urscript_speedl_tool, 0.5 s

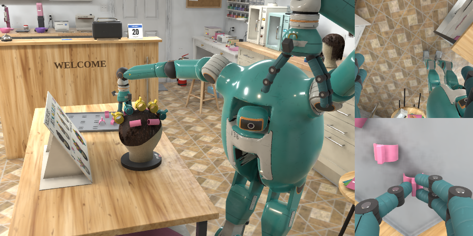R -274 673 1895, 0 100 1, 50 -2 87, 3, tips 0 -11 146, 12 9 147, -12 9 147. L 273 226 813, 0 100 0, -73 0 68, 126, tips 0 75 145, 12 -74 147, -12 -74 147. Base. Camera 722, 1 34 94, 100 -2 0

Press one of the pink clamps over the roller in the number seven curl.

speedl(in_tool([-0.033, -0.053, -0.120, -0.08, 0.00, -0.04]), a=5) # right
rq_move(255) # right
set_thumb([0.000, 0.015, -0.007]) # right
set_index([0.000, -0.013, -0.006]) # right
set_middle([0.000, -0.012, -0.004]) # right
speedl(in_tool([0.000, 0.000, 0.000, 0.00, 0.00, 0.00]), a=5) # left
rq_move(0) # left
set_thumb([0.000, 0.000, 0.000]) # left
set_index([0.000, 0.000, 0.000]) # left
set_middle([0.000, 0.000, 0.000]) # left
set_base([0.000, 0.000, 0.000])
